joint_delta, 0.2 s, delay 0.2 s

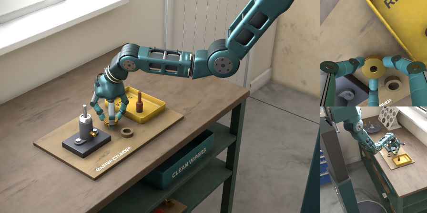R joints -20 23 71 -12 -55 -162, 554 149 39, 0 0 -100, -100 -8 0, 38, tips 0 -27 152, 24 14 152, -25 14 152. Torso joints 756. Base. Camera -173 1355 979, 35 -77 -54, -90 -43 2

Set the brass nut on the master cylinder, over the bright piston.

R484522632521351458485t500515494i481489491m519489491 B500500500
